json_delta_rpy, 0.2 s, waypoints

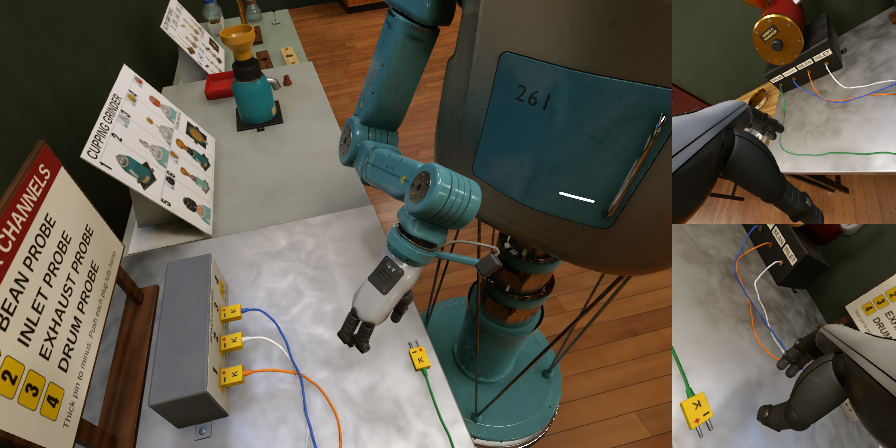R 387 -77 94, -1 -6 -100, 99 -16 0, 50, tips 15 14 124, 21 79 126, 4 79 126. L 428 221 245, 0 0 -100, -100 0 0, 96, tips 15 12 123, 21 -106 124, 4 -106 125. Base. Camera 595 96 600, -46 -53 -72, -69 72 -9

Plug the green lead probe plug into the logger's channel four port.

{"right": {"position": {"x": -18.9, "y": 34.2, "z": -9.0}, "rotation": {"roll": -0.7, "pitch": 0.1, "yaw": -14.5}, "grip": 0.53, "thumb": {"thumb_x": 0.0, "thumb_y": -0.4, "thumb_z": 0.0}, "index": {"index_x": 0.0, "index_y": 0.2, "index_z": 0.0}, "middle": {"middle_x": 0.0, "middle_y": -0.3, "middle_z": 0.0}}, "left": {"position": {"x": -0.1, "y": -0.3, "z": -0.2}}}
